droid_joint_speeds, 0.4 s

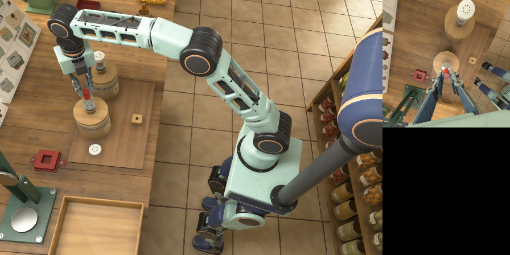R joints -1 42 1 58 -1 80 47, 645 17 273, 0 0 -100, -70 -71 1, 20. Torso joints 438. Base. Camera 235 551 1147, 4 -51 -86, -95 -28 12

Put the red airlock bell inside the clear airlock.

[0.00, 0.03, 0.00, 0.13, 0.00, -0.16, 0.00, 1.00, 0.000, 0.000, 0.000, 0.000]
